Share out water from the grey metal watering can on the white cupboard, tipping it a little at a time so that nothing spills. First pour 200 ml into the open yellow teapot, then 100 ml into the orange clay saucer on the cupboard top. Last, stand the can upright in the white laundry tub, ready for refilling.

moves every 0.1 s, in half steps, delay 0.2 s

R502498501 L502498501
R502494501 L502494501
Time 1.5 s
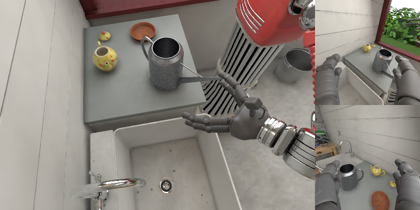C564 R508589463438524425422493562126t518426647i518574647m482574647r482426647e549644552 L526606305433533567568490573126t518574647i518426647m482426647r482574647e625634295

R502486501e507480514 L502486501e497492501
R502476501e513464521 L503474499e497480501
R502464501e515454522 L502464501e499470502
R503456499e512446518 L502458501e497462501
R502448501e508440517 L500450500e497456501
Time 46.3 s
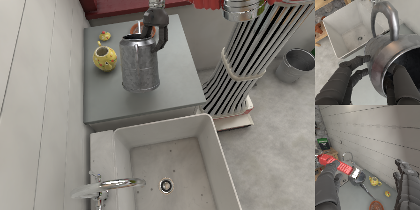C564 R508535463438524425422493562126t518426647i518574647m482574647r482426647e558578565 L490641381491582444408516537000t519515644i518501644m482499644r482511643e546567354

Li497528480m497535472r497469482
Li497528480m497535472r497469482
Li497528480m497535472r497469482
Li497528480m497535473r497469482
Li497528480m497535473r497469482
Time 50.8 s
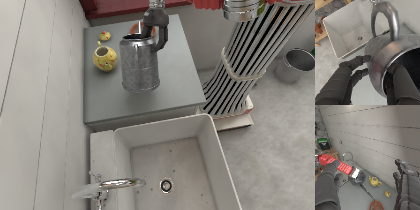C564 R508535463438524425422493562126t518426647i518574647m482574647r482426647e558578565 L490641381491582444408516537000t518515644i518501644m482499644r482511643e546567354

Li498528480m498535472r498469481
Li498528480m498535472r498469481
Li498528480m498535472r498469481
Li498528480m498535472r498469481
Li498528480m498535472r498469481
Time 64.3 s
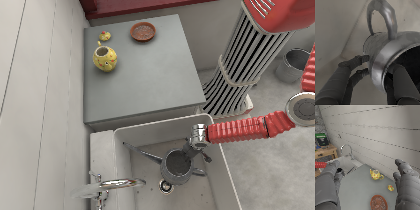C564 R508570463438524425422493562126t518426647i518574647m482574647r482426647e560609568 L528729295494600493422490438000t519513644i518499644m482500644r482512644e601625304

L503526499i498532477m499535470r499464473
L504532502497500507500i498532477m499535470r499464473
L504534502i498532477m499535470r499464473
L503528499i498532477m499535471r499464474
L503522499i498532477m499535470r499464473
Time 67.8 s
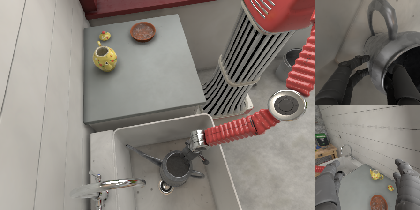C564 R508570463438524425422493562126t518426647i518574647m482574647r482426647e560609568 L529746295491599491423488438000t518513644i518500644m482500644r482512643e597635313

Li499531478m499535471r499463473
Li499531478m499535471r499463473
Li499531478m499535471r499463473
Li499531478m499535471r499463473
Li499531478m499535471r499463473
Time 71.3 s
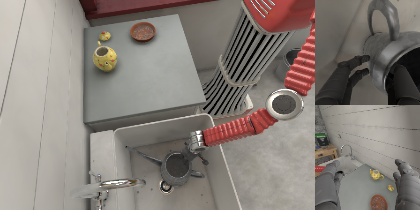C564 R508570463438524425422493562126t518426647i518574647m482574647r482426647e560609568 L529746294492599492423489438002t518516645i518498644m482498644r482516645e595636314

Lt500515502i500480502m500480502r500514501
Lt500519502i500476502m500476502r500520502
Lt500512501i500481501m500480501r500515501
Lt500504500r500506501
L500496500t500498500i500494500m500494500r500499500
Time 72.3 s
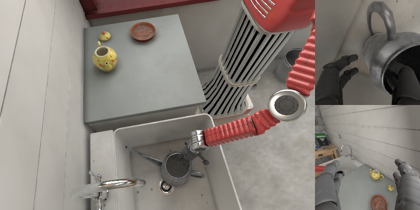C564 R508570463438524425422493562126t518426647i518574647m482574647r482426647e560609568 L528742294492599492423489438046t518532646i518469646m482470646r482532646e597633311

L499414497
L503410499
L503410499
L500408500
L500410500
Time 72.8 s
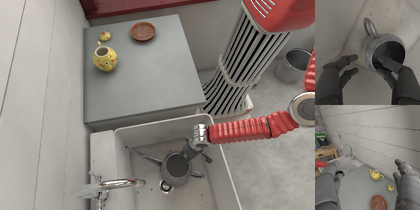C564 R508570463438524425422493562126t518426647i518574647m482574647r482426647e560609568 L528720293492599492423489438046t518531646i518469646m482470646r482531646e604621301

L500410500
L503412499
L500410500
L500412500
L500424500
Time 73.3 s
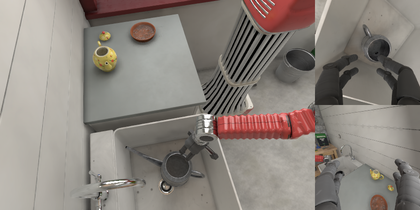C564 R508570463438524425422493562126t518426647i518574647m482574647r482426647e560609568 L528696293492599492423489438046t518531646i518469646m482470646r482531646e610610296

L503436499
L502454501
L500472500
L500488500
hold
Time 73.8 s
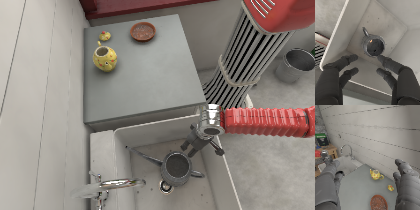C564 R508570463438524425422493562126t518426647i518574647m482574647r482426647e560609568 L528682293492599492423489437046t518531646i518469646m482470646r482531646e612605294

hold
hold
hold
L500498500
L498500499
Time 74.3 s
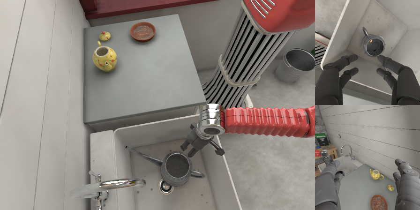C564 R508570463438524425422493562126t518426647i518574647m482574647r482426647e560609568 L528682293492599492423489437046t518531646i518469646m482470646r482531646e612605294

hold
hold
hold
hold
hold
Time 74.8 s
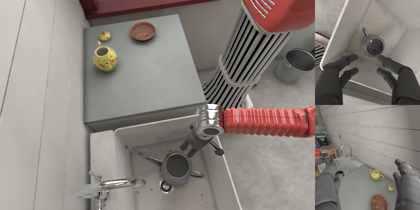C564 R508570463438524425422493562126t518426647i518574647m482574647r482426647e560609568 L527682293492599492423489437046t518531646i518469646m482470646r482531646e612605294

hold
hold
hold
hold
hold
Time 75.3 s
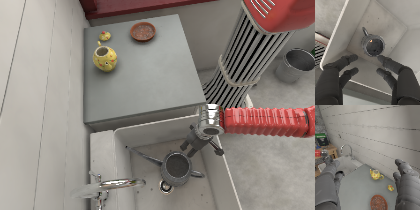C564 R508570463438524425422493562126t518426647i518574647m482574647r482426647e560609568 L527682293492599492423489437046t518531646i518469646m482470646r482531646e612605294

hold
hold
hold
hold
hold
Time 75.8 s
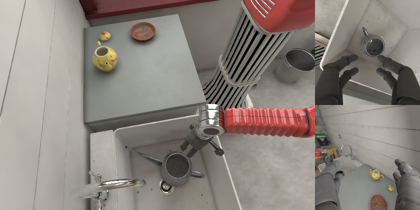C564 R508570463438524425422493562126t518426647i518574647m482574647r482426647e560609568 L527682293492599492423489437046t518531646i518469646m482470646r482531646e612605294

hold
hold
hold
hold
hold
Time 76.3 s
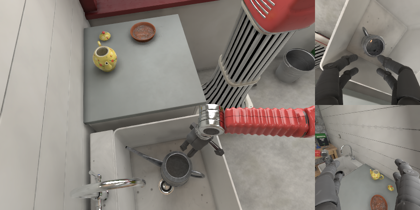C564 R508570463438524425422493562126t518426647i518574647m482574647r482426647e560609568 L527682293492599492423489437046t518531646i518469646m482470646r482531646e612605294

hold
hold
hold
hold
hold
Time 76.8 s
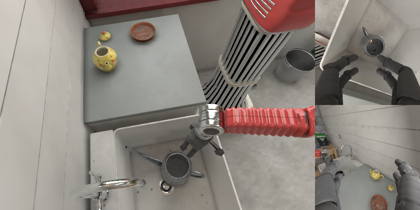C564 R508570463438524425422493562126t518426647i518574647m482574647r482426647e560609568 L527682293492599492423489437046t518531646i518469646m482470646r482531646e612605294

hold
hold
hold
hold
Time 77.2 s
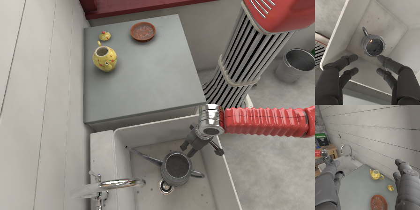C564 R508570463438524425422493562126t518426647i518574647m482574647r482426647e560609568 L527682293492599492423489437046t518531646i518469646m482470646r482531646e612605294

hold
hold
hold
hold
hold
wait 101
done
